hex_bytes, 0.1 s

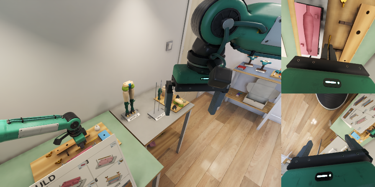R 132 233 260, 0 100 0, -100 0 -2, 110. L -343 685 449, 0 100 0, -69 0 73, 5. Base. Camera 1479, 0 57 82, 100 0 0

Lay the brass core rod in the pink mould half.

80080080080080080000089D75F728800800800FFF800800800
